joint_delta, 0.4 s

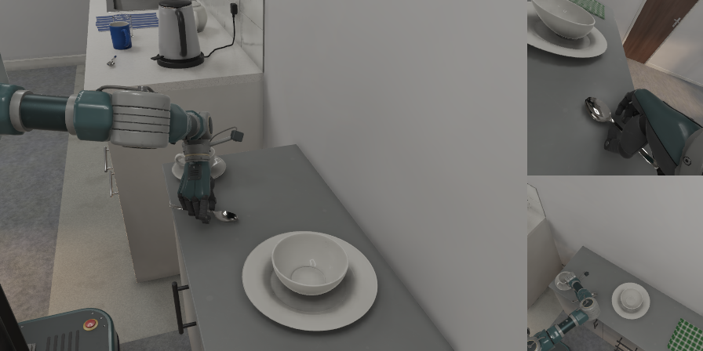R joints 88 22 -118 88 -98 100 6, 513 -141 4, 15 -8 -99, -41 -91 1, 14, tips 18 26 107, 18 67 108, 6 43 75, -10 40 66, -22 39 59. Torso joints 666. Camera 378 -995 680, 25 80 -54, 95 -30 1

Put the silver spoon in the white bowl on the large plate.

R490496496490493491499499t499501500i500499500m500500499r500500500l500500500
